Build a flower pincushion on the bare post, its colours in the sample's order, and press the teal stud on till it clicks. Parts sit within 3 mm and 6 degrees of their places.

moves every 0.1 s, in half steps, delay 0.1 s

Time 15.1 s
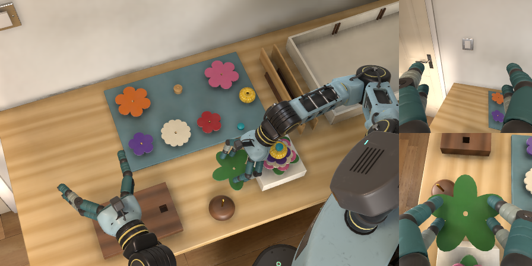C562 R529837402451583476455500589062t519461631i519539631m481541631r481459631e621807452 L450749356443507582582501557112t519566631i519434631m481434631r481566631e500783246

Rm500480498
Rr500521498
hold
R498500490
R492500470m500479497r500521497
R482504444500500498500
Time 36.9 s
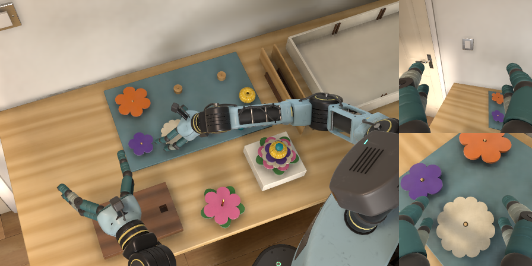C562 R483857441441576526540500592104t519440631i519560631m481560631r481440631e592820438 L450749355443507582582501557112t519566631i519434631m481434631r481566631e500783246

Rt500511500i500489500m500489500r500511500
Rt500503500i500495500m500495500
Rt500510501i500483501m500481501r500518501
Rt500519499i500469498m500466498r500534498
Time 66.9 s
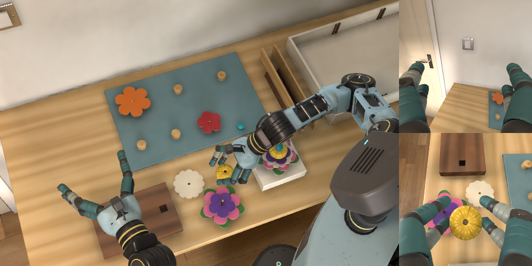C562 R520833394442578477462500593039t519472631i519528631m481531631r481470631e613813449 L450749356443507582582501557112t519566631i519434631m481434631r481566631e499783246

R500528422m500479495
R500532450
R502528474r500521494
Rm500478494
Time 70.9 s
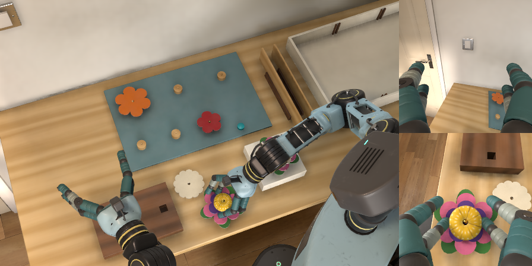C562 R519849381444578471455500589066t519458631i519540631m481531631r481469631e610822442 L450749355443507582582501557112t519566631i519434631m481434631r481566631e500783246

Rm500493499r500507499
Rm500496499r500504499
Rm500499500r500502500
Rm500501500r500499500
Rm500503500r500497500
Rm500505500r500495500
Rm500508500r500492500
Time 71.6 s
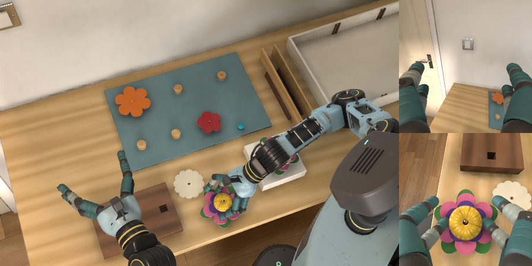C562 R519849381444578471455500589074t519455631i519545631m481533631r481467631e610822442 L450749355443507582582501557112t519566631i519434631m481434631r481566631e500783246

Rm500510500r500490500
Rm500508500r500492500
Rm500506500r500494500
Rm500503500
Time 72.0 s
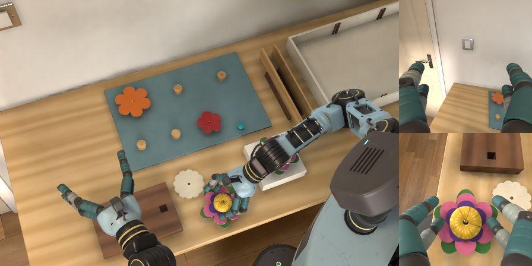C562 R519849381444578471455500589074t519455631i519545631m481542631r481458631e610822442 L450749355443507582582501557112t519566631i519434631m481434631r481566631e500783246

hold
hold
R502480500t500512500i500488500m500488500r500512500
R502456502e482486510
R502426508t500512500i500489500m500488500r500512500e474476518
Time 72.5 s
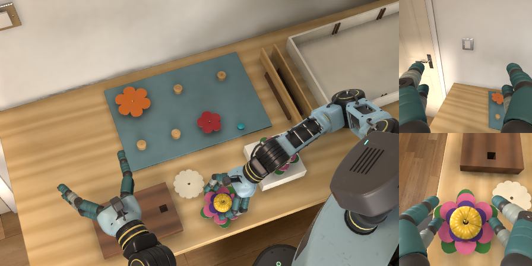C562 R519848381444578471455500589070t519457631i519543631m481543631r481457631e610822442 L450749355443507582582501557112t519566631i519434631m481434631r481566631e500783246

R500408522500504500500t500512500i500488500m500488500r500512500
R500416556500514498500t500503499i500496499m500496499r500504499
R500434592500526496500t500512497i500482496m500482496r500518496
R504460618500536496500t500504500i500495500m500495500r500505500
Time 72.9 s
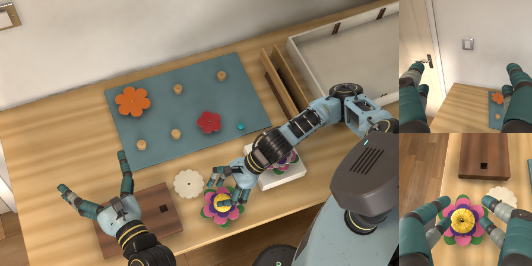C562 R519836384443578473457500590041t519472631i519530631m481529631r481471631e606817445 L450749355443507582582501557112t519566631i519434631m481434631r481566631e499783246

R506478632502542494500t500501500i500499500m500499500r500501500
R512492632502546494500t500508499i500487497m500488497r500512497
R516496628502548492500t500500501i500501501m500502501r500499501
R524498622500550492500t500499501
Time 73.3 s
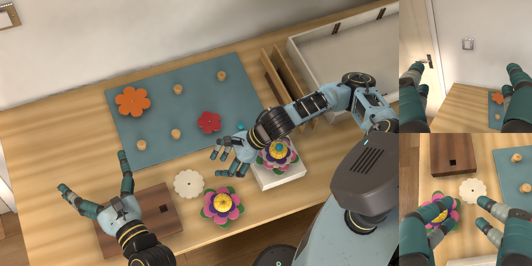C562 R520831403441580485476501597029t519477630i519522630m481521630r481478630e614811450 L451749356443507582582501557112t519566631i519434631m481434631r481566631e500783246

R532500618500550492500e558458518
R538500616500550494500
R544502616502550494500m500501500r500498500
R550506618502550492500
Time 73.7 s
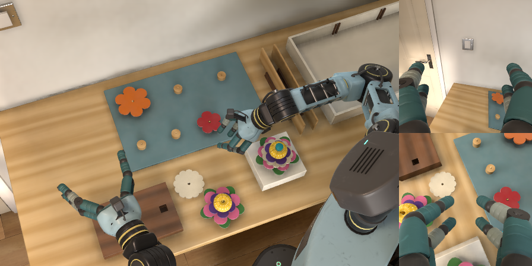C562 R524831423443582500503503600031t519477631i519524631m481524631r481477631e623805453 L450749356443507582582501557112t519566631i519434631m481434631r481566631e500783246

R554514618502550492500
R550534606502546492500
R542556586502540494500
R528572556502532494500
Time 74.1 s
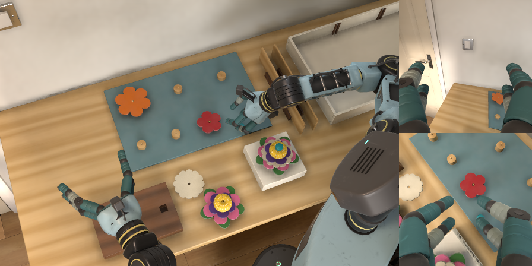C562 R531834441448584515529502596031t519476631i519524631m481524631r481476631e633798454 L451749356443507582582501557112t519566631i519434631m481434631r481566631e500783246

R516576530502524496500
R508568512
R504552502
R502532498
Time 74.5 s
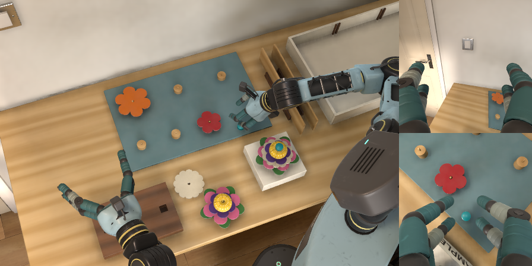C562 R535845449453585522543500590031t519476631i519524631m481524631r481476631e635799453 L451749356443507582582501557112t519566631i519434631m481434631r481566631e499783246

hold
R502506498
hold
hold
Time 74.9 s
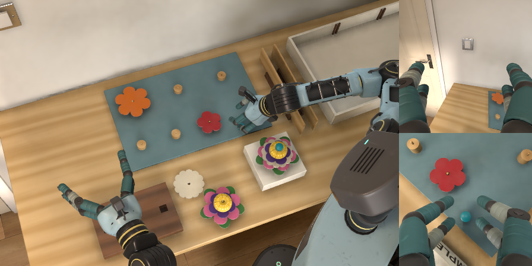C562 R535849449453585523544500590031t519476631i519524631m481524631r481476631e635801452 L451749356443507582582501557112t519566631i519434631m481434631r481566631e499783246

hold
R500514502
R498528502
R496540502
R498540502
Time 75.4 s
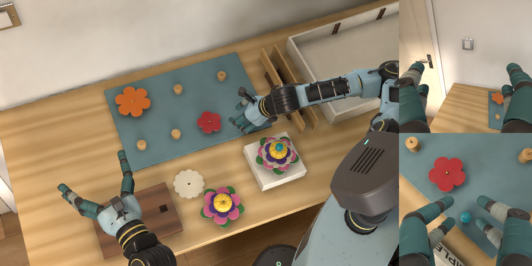C562 R534851449453585523544500590031t519476631i519524631m481524631r481476631e635801452 L451749356443507582582501557112t519566631i519434631m481434631r481566631e499783246

R500534500
R502526500
R502516500
hold
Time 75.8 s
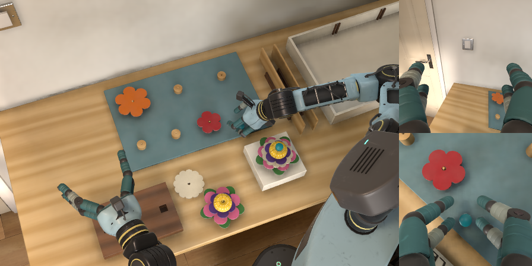C562 R534857449453585523544500590031t519476631i519524631m481524631r481476631e635804451 L451749356443507582582501557112t519566631i519434631m481434631r481566631e499783246

hold
hold
hold
Rt500505500i500495500m500495500r500505500
hold
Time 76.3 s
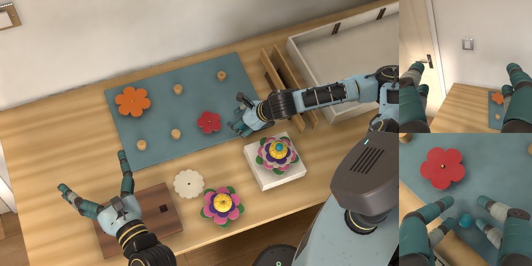C562 R534858449453585523544500590031t519476631i519524631m481524631r481476631e635804450 L451749356443507582582501557112t519566631i519434631m481434631r481566631e499783246

Rt500505500i500494500m500495500r500505500
Rt500505500i500494500m500495500r500505500
Rt500505500i500495500m500495500r500505500
Rt500505500i500494500m500495500r500505500
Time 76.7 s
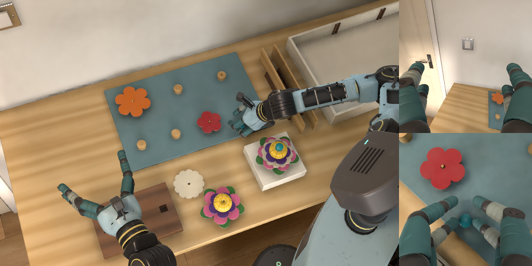C562 R534858449453585523544500590018t519483631i519517631m481518631r481482631e635804450 L451749356443507582582501557112t519566631i519434631m481434631r481566631e499783246

Rt500505500i500494500m500495500r500505500
Rt500505500i500494500m500498500r500502500
Rt500505500i500494500m500501500r500499500
Rt500505500i500494500r500499500
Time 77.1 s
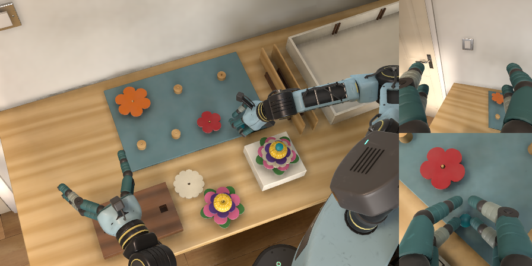C562 R534858449453585523544500590005t519489631i519511631m481515631r481485631e635804450 L451749356443507582582501557112t519566631i519434631m481434631r481566631e499783246

Rt500505500i500494500
Rt500502499i500496498m500494498r500506498
Rt500504498i500493496m500490497r500510497
Rt500505497i500491495m500488496r500511496
Rm500490497r500510497
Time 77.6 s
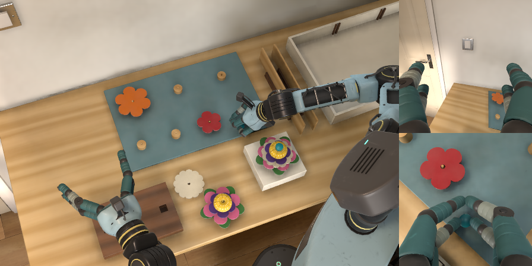C562 R534858449453585523544500590000t519493631i519506631m481513631r481486631e635804450 L451749356443507582582501557112t519566631i519434631m481434631r481566631e499783246

Rt500505498i500493497
Rt500505498i500492497
Rt500506498i500491496m500492497r500508497
Rt500507497i500489495m500490496r500510496
Ri500488494m500489495r500511495
Rt500508496i500487493m500488495r500512495
R502498500t500509496i500486493m500486494r500513494
R502492500t500510495i500485492m500485493r500515493
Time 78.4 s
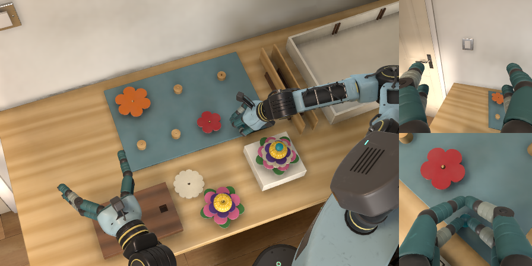C562 R534858449453585523544500590000t519494630i519505630m481510630r481489630e635804451 L451749356443507582582501557112t519566631i519434631m481434631r481566631e499783246

R502480500i500484491m500484493r500516493
R502466500t500511494i500482490m500483492r500517492e498482508
R502458498t500512494i500481490m500482491r500518491
R502458498i500480489m500480490r500519490
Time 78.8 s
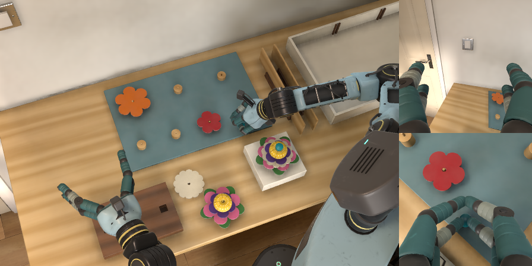C562 R534854450453585523544500590000t519495630i519505630m481510630r481490630e635803451 L451749356443507582582501557112t519566631i519434631m481434631r481566631e499783246

R502466498t500513493i500479488m500479489r500520489
Rt500514493i500478487m500478489r500522489
Rt500515492i500477486m500477487r500523488
Ri500476485m500476487r500524487
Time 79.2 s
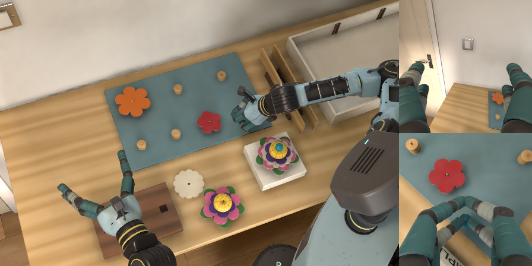C562 R534850449453585523544500590000t519495630i519505630m481510630r481490630e635801452 L451749356443507582582501557112t519566631i519434631m481434631r481566631e500783246

Rt500516491i500475484m500475486r500525486
Rt500517491i500474483m500474485r500526485
Rt500517490i500473482m500473484r500527484
R500488496500498500500t500518490i500472481m500472483r500528483
R498470492500494500500t500519489i500471480m500471482r500529482
R494446478500486500500i500470479m500470481r500530481
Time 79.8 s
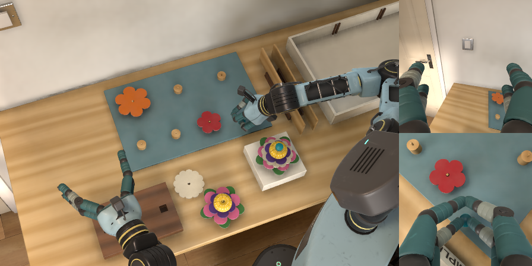C562 R534849449453585523544500590000t519495630i519505630m481510630r481490630e635800452 L451749356443507582582501557112t519566631i519434631m481434631r481566631e500783246

R488426460500478500500t500520488i500470478m500469480r500531480
R480420436500468500500
R470430414500460500500
R462448400500454500500
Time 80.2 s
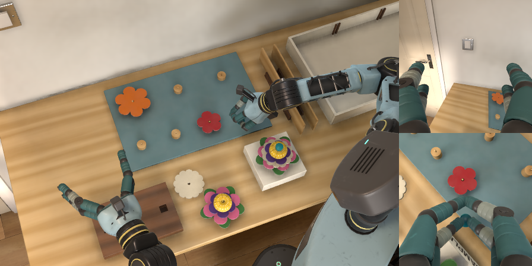C562 R532838442451585517532500595000t519495630i519505630m481510630r481490630e633799453 L451749356443507582582501557112t519566631i519434631m481434631r481566631e500783246

R458468392498450500500
R458484390498450500500
R460492390498450500500e428534492
R464496388500450502500
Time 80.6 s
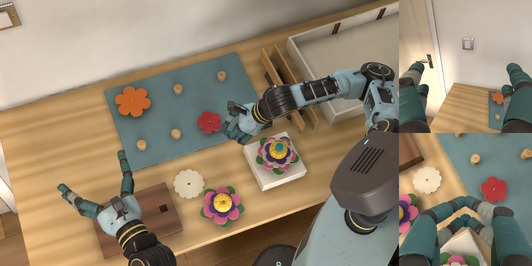C562 R525833426448586504507500600000t519495630i519505630m481510630r481490630e623805453 L450749356443507582582501557112t519566631i519434631m481434631r481566631e500783246

R470496386500450502500
R476498380500450502500
R484498374498450500500
R492500372498452500500
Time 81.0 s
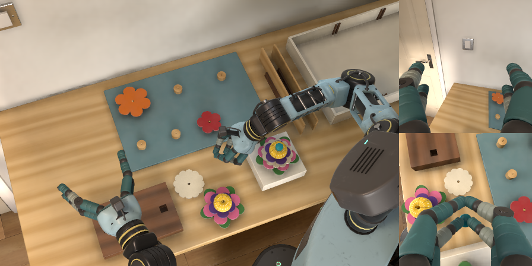C562 R520833407449585490480499598000t519495630i519505630m481510630r481490630e611810451 L450749356443507582582501557112t519566631i519434631m481434631r481566631e500783246

R498504374498458500500
R502512388500466500500
R504522406500476500500
R504530432
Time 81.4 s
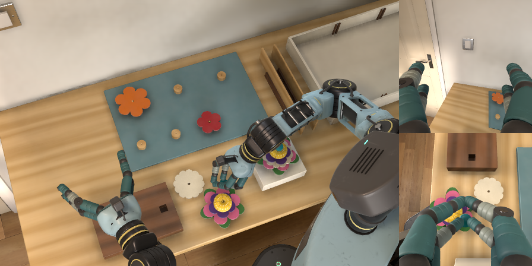C562 R519834388453586479459500591000t519495630i519505630m481510630r481490630e600815446 L450749355443507582582501557112t519566631i519434631m481434631r481566631e500783246

R504532458498492502500
R504526478
hold
hold
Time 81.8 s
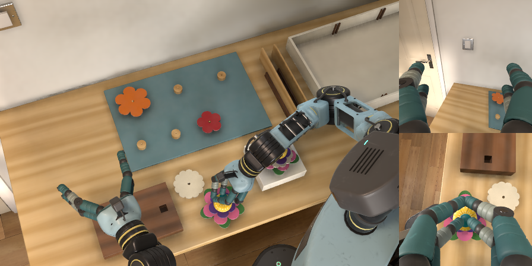C562 R519839381453585476455500589000t519495630i519505630m481510630r481490630e597818442 L450749355443507582582501557112t519566631i519434631m481434631r481566631e500783246

R502502500500500500500
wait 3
R502500500
R502504500
R502506500
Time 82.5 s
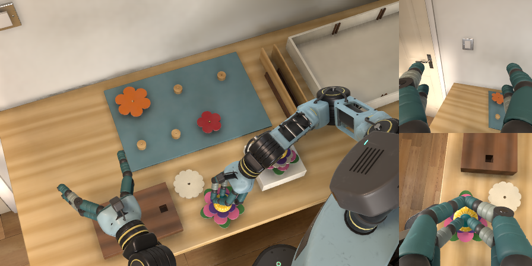C562 R519839381453585476455500589000t519495630i519505630m481510630r481490630e598819442 L450749355443507582582501557112t519566631i519434631m481434631r481566631e500783246

R502508500
R502510500
R502512500
R502512500
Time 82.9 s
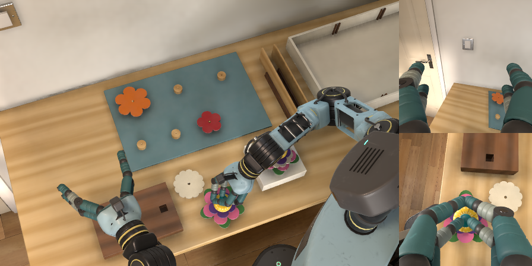C562 R519840381453585476455500589000t519495630i519505630m481510630r481490630e598819442 L450749355443507582582501557112t519566631i519434631m481434631r481566631e500783246

R504512500
R502516500
R502512500
R502498500
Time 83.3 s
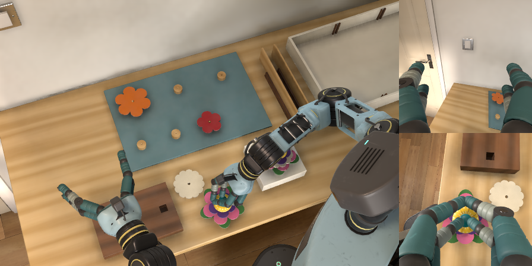C562 R519842381453585477455500589000t519495630i519505630m481510630r481490630e599819442 L450749355443507582582501557112t519566631i519434631m481434631r481566631e500783246

hold
hold
hold
hold
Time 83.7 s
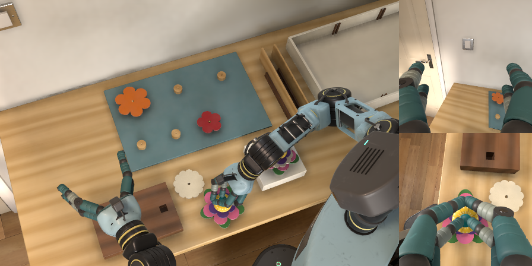C562 R519842381454585477455500589000t519495630i519505630m481510630r481490630e599819442 L450749355443507582582501557112t519566631i519434631m481434631r481566631e500783246

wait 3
R502496500
hold
hold
Rt500519488i500470479m500470480r500530481
Rt500508494i500483489m500481489r500518489
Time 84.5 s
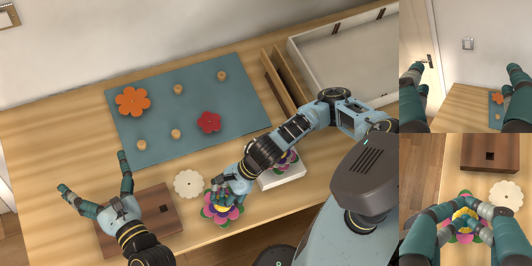C562 R519842381453585476455500589000t519495630i519505630m481510630r481490630e599819442 L450749355443507582582501557112t519566631i519434631m481434631r481566631e500783246

Rt500485501i500510500m500507499r500493499
Rt500471502i500531501m500526501r500475501
R504498500i500533502m500530501r500471501
Rt500480500m500523501r500477501
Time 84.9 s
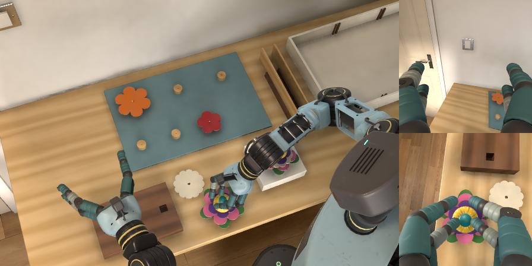C562 R519841381453585476455500589028t519476631i519520631m481522631r481478631e599819442 L450749355443507582582501557112t519566631i519434631m481434631r481566631e500783246

Rr500489500
hold
Rm500501500r500499500
hold
R502496500i500501500
R502486500
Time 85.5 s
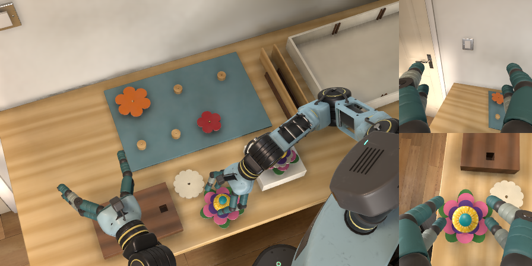C562 R519842381453585476455500589059t519462631i519537631m481538631r481462631e599819442 L450749355443507582582501557112t519566631i519434631m481434631r481566631e500783246

R504470500
R510444504
R518422508
R530406514
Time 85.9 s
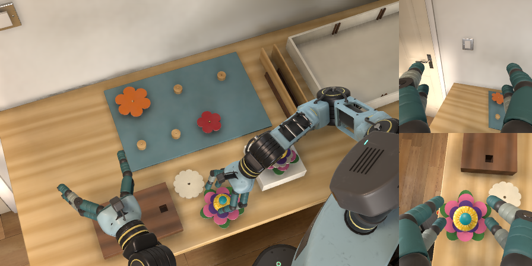C562 R519838381453585476455500589059t519462631i519538631m481538631r481462631e597818442 L450749355443507582582501557112t519566631i519434631m481434631r481566631e500783246

R540400520
R546406524
R548420522
R542440520
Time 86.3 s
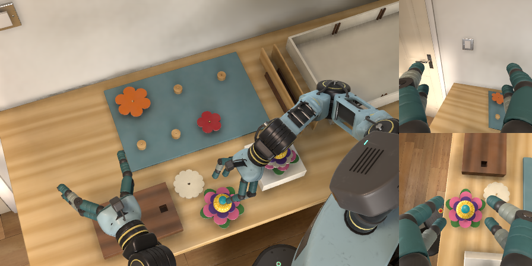C562 R524823383453585476455500589059t519462631i519538631m481538631r481462631e595814445 L450749355443507582582501557112t519566631i519434631m481434631r481566631e500783246

R534456516
R522474510
hold
R506494502
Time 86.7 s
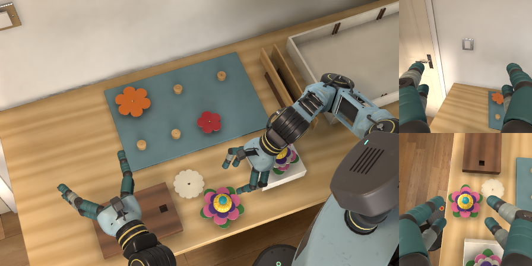C562 R530815386453585476455500589059t519462631i519538631m481538631r481462631e596811448 L450749355443507582582501557112t519566631i519434631m481434631r481566631e500783246

hold
hold
hold
R502506502500498500500t500506500i500494500m500494500r500506500 L518522510496508500500t500494500i500506500m500506500r500494500
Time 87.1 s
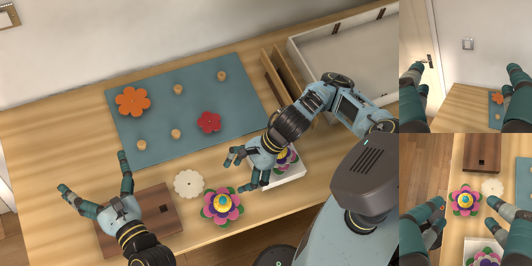C562 R530814386453585476455500589059t519462631i519538631m481538631r481462631e596810448 L450749355443507582582501557112t519566631i519434631m481434631r481566631e500783246

R500514504498494502500t500512500i500488500m500488500r500512500 L534546520490518500500t500488500i500512500m500512500r500488500
R498522508498490504500t500512500i500488500m500488500r500512500 L554576530484528498500t500488500i500512500m500512500r500488500
R498528510496486504500t500503500i500495499m500495499r500505499 L568596536480536498500t500489500i500511500m500511500r500489500
R496530510496482506500t500511497i500482495m500482495r500518495 L576612536478542498500t500497501i500506501m500506501r500494501
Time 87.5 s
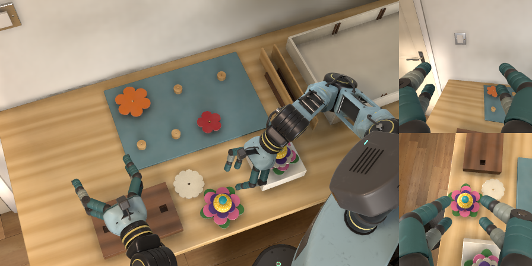C562 R530816387453585474452500587038t519473631i519528631m481528631r481472631e598811448 L456757359451512586587503549093t519554631i519445631m481445631r481555631e501781244

R496532508494480506500t500504500i500494499m500494499r500506499 L582620534478546496500t500487501i500521501m500521501r500479501
R494532506494478506500t500512497i500482495m500483495r500518495 L582624530478546496500t500497500i500505500m500505500r500495500
R494532504494478506500t500497501i500505502m500505502r500495502 L584624524480546496500t500487499i500519499m500519499r500481499
R494530502494478506500t500496501 L586626520482546496500t500504499i500493499m500493499r500507499
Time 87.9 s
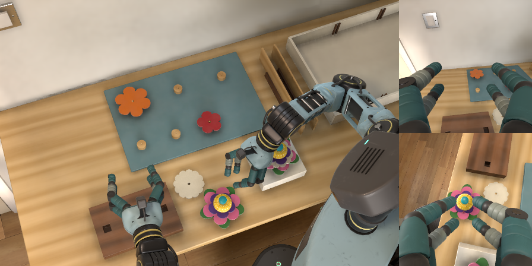C562 R528821388454582467442501582017t519482629i519515628m481515628r481485628e605813448 L468776364472523593596507527071t519545632i519458632m481458632r481542632e505777241

R494530500494478508500t500494502m500509503 L586626516484546496500i500492499m500492499r500508499
R492528498494478508500 L586626512484546496500
R492528498494478508500 L588626510484544498500
R490528496494480508500 L588624508486544498500
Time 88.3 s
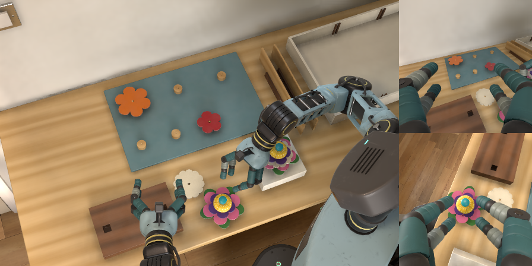C562 R527826388456580458433501574031t519476631i519523631m481523631r481476631e610814448 L481796367496532595600506503079t519548631i519453631m481453631r481547631e505779241

R490528492494480506500 L588624506488544496500
R490528488496478506500 L588624506488544496500
R488528486496478506500 L590624508490544496500
R486528482496478506500 L590622514490544498500
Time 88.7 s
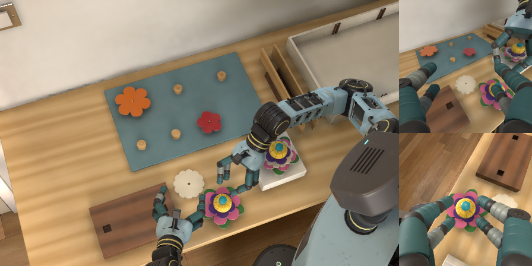C562 R525831386459577451424501566032t519476631i519523631m481524631r481476631e611816447 L495816368518538591598504479081t519549631i519451631m481451631r481549631e504792244

R484526480496482506500 L590620520492542498500
R484524478496486504500 L588614530492540498500
R486522478 L584606538492536500500
R488518480 L576592546492532500500
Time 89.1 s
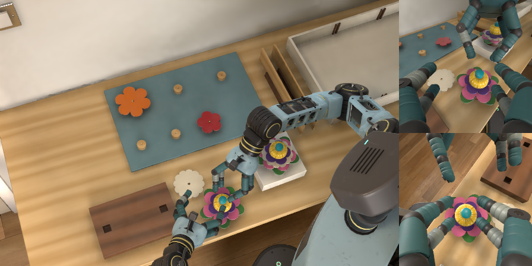C562 R522835383462575446418500558032t519476631i519524631m481524631r481476631e609818445 L509835372538541583591502458081t519549631i519451631m481451631r481549631e506807250

R490514482 L564574548494526502500
R492510486500500502500 L550554542496520502500
R494506488 L536538534496514502500
R496504492 L522522522
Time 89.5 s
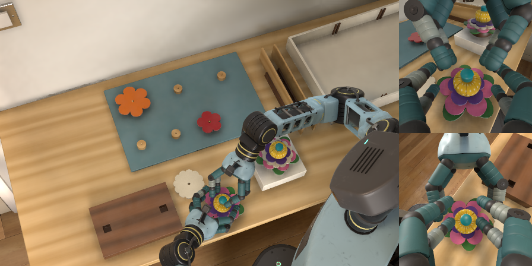C562 R521837380462574445418500557032t519476631i519524631m481524631r481476631e607820443 L519847379549543576584501445081t519549631i519451631m481451631r481549631e507819261

hold
hold
hold
L502500500500500500500
hold
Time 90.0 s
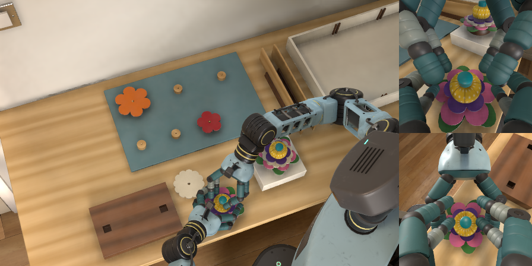C562 R520838380462574445418500557032t519476631i519524631m481524631r481476631e606820443 L521849381551544574582500443081t519549631i519451631m481451631r481549631e507821265

R502500498
R502510498 L502504500
R502520498 L502510498
R500528498 L502514498
R500530498 L502516498
R500524498 L502516500
